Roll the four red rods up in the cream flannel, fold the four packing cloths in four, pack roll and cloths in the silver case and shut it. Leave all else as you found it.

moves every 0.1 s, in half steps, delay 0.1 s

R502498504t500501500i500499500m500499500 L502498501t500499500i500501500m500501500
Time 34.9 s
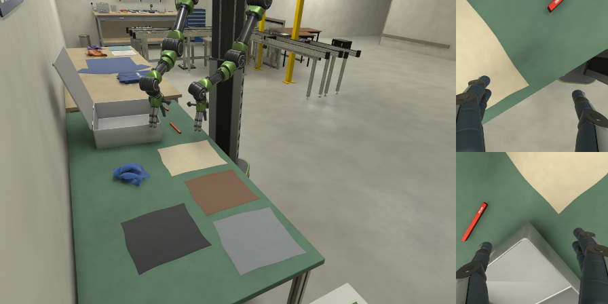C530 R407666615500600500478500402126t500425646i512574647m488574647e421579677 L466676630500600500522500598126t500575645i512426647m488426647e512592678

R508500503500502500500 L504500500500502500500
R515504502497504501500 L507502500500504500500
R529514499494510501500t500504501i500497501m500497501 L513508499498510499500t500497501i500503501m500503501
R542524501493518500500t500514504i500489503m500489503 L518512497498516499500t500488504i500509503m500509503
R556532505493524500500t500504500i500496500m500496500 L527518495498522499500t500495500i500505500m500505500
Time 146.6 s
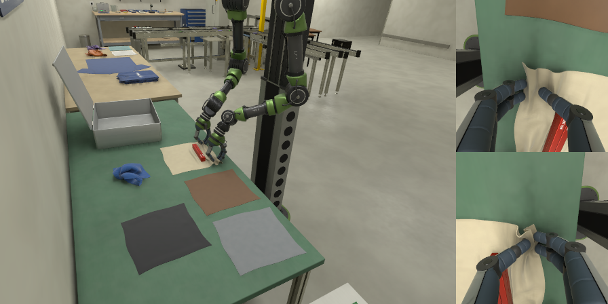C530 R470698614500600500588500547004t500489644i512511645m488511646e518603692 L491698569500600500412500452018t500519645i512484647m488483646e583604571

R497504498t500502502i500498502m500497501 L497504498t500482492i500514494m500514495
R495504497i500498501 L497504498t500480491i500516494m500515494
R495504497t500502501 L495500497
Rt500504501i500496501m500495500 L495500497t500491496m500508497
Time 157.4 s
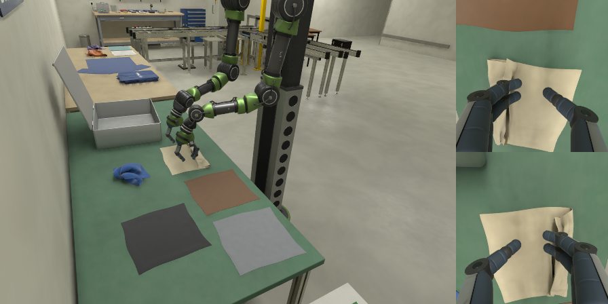C530 R436686596509599505589490544034t500474645i512525647m488526647e502606664 L457686551510599505411511455034t500526646i512475646m488475647e549606571

hold
R497502498 L497502498499500502500
R487504494499498502500i500499500m500499500 L487506494t500499500m500501500
R473510490t500504499i500497499m500497499 L473510490
R462514485499498502500t500502500i500498500m500498500 L462516485498498503500
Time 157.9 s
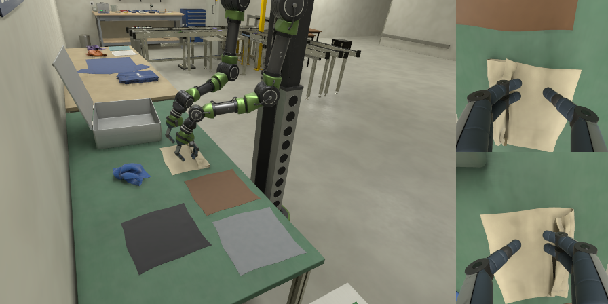C530 R435686596509599505589490545034t500474645i512525647m488525647e501606662 L456686550509599505411510455033t500526646i512475646m488475647e547606571

R452520482496498502500t500505499i500496499m500496499 L451520483i500501500
R445524479496496502500t500499500i500501500m500501500 L446524480498496503500t500499500i500501500
R445526479498496503500t500499500i500500501m500500501 L445524482498496503500m500501500
R449526480498496503500t500498501i500501501m500501501 L450526482497498505500
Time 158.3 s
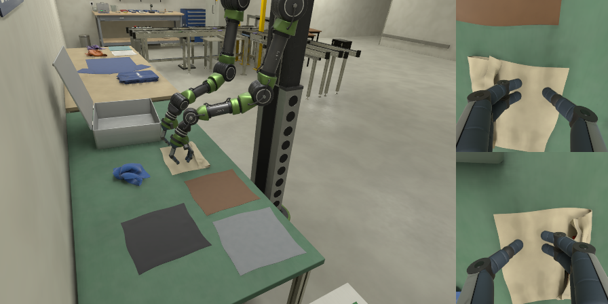C530 R427690593508600504588491546029t500477645i512523646m488523646e494605656 L447690547508600504412509454032t500525646i512476646m488476646e537603568

R459522483 L459524486497498505500
R470520488 L470522488
R483518494 L483520494
R490518496499500502500 L492518497
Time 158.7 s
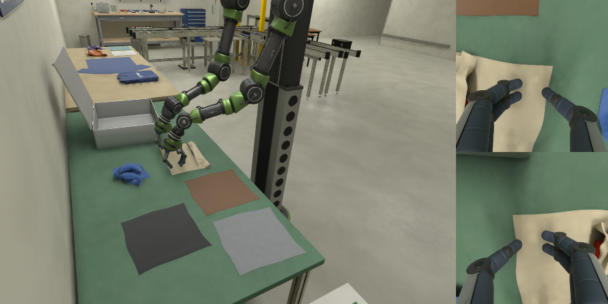C530 R420694590507600503588492547031t500475646i512524647m488524647e488603651 L440694544506600503412507453031t500525646i512476646m488477646e529601567

R497518501 L497516498
R498516499 L500514500
R500512500 L500512500
R500508500 L500508500
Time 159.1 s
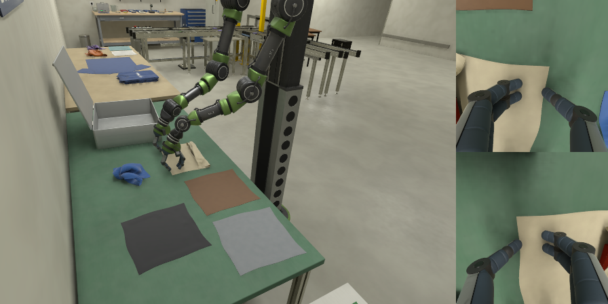C530 R419697589506600503588493547031t500475646i512524647m488524647e487602650 L439697544506600503412506453031t500524646i512476646m488477646e527600566

hold
hold
hold
R505504503i500499500m500499500 L505504503t500500501i500503500m500502500
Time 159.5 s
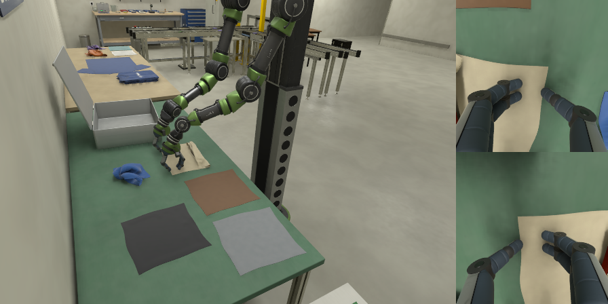C530 R418698589505600503588494547029t500477645i512524647m488524647e486602649 L439698544505600502412506452029t500522645i512476646m488477646e526600566

R507504504t500504499i500495499m500495499 L507504504t500497499i500503499m500503499
R508504505t500510497i500490497m500490497 L508504505t500490497i500508498m500508498
R510504506t500512496i500490497m500490497 L511504505t500488496i500509498m500509498
R510502506t500516494i500487496m500487496 L511504505t500484494i500512496m500512496
R510500504t500512496i500490497m500490497 L510500504t500488496i500510497m500510497
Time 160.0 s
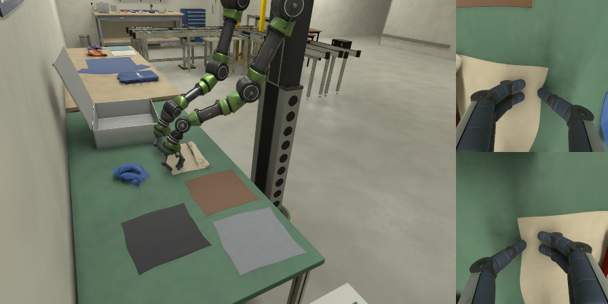C530 R419698590506600503588493547011t500486642i512514644m488515644e487602650 L440698544506600503412506453012t500513642i512484645m488484645e527600566

R508498503t500510496i500490497m500490497 L507498504t500488495i500511496m500511496
R508498503t500508498i500492498m500492498 L507498504t500492497i500508498m500509498
L505498503i500506499
R503498502t500488507i500510505m500510505 Lt500498500i500503500m500503500
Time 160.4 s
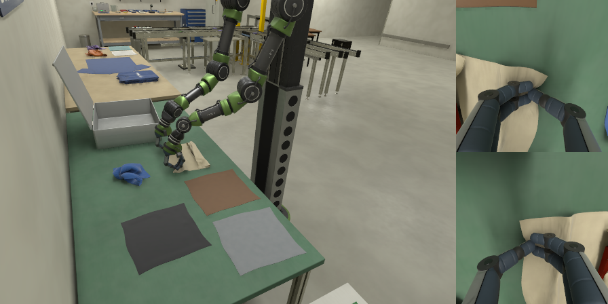C530 R420698590506600503588493547000t500497639i512505642m488505642e488602651 L441698545506600503412506453000t500502638i512494642m488494642e528601567

Rt500487506 Lt500501502i500500501m500500501
Lt500503504i500498502m500498502
Rt500492503 Lt500505504i500497502m500497502
Lt500505503i500497502m500497502
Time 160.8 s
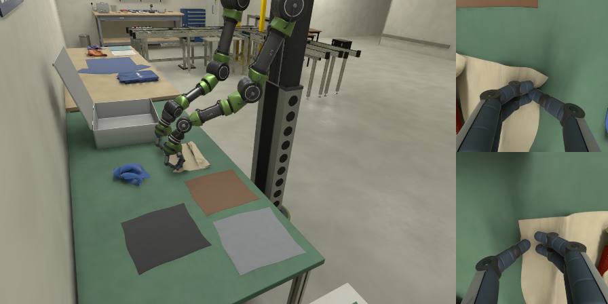C530 R420698590506600503588493547009t500488644i512514647m488514647e488602651 L441698545506600503412506453000t500504641i512493644m488493644e528601567

Rt500494503 Lt500504502
R502500501t500494502 Li500498501
Rt500494502 Lt500503502
hold
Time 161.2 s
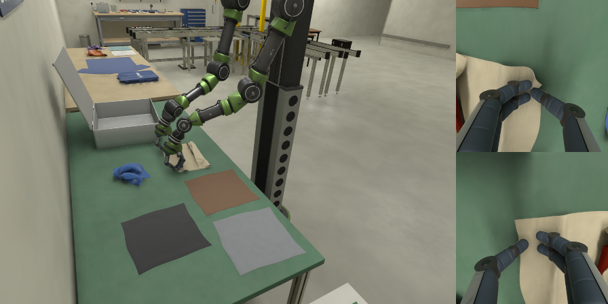C530 R420697590506600503588493547013t500484645i512515647m488515647e488603651 L441698545506600503412506453000t500506643i512490645m488491645e528601567

Rt500495502
R502502501 Lt500502501
L502500501t500503502
R502500501500500500500 L502498501t500511503i500495501m500494501
R502498501499500502500t500497501 L502494501499500502500t500513503
R501494503 L503490502t500513503m500495501
